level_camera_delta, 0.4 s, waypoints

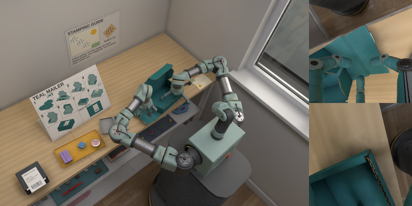R 312 1492 1214, 11 95 28, -12 29 -95, 142, tips 0 -109 127, 94 55 129, -96 56 128. L 103 1456 1031, 10 99 12, -65 15 -74, 40, tips 0 28 132, 24 -14 132, -24 -14 133. Base. Camera 2360, 9 79 60, 99 -11 0

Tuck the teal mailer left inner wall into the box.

R503511498503499489499t500500500i501501499m513499508 L482539481509500492500t500500500i500500501m499500501 B500500500
